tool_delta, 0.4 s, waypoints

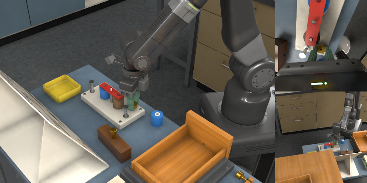R -5 752 886, 0 100 0, 45 0 89, 25. Camera 1641, 1 62 78, 100 -1 0

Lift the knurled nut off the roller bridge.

R500500493500500500510
